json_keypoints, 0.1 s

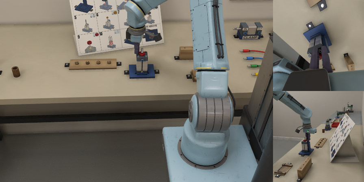R 258 -465 109, 0 0 -100, -25 -97 0, 8. Camera 323 706 901, -4 -75 -66, -100 5 1
{"arm": {"points": [258.2, -465.2, 229.0, 261.8, -451.4, 109.0, 254.8, -478.4, 109.0]}}

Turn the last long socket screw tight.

{"arm": {"points": [258.6, -467.3, 229.0, 263.8, -458.5, 109.0, 253.7, -475.7, 109.0]}}
